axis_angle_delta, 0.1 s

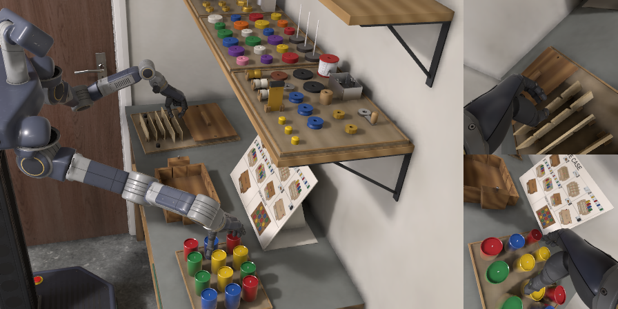R 568 -443 948, 0 0 -100, 73 68 0, 96, tips 15 -12 123, 21 106 124, 4 106 125, -13 107 122, -28 104 102. L 570 391 905, 0 0 -100, -100 4 0, 17, tips 15 -31 124, 24 -62 125, 6 -63 125, -10 -40 66, -22 -39 60. Base. Camera 269 -1533 2026, 23 80 -56, 97 -24 5

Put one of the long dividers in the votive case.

right position: 0.0 0.0 0.0; thumb: 0.0 0.0 0.0
left position: 0.0 0.1 -0.3; gripper: 1.7; thumb: 0.0 0.0 0.0; index: 0.0 0.0 0.0; middle: 0.0 0.0 0.0; ring: 0.0 0.0 0.0; little: 0.1 0.0 0.0
base: 0.0 0.0 0.0
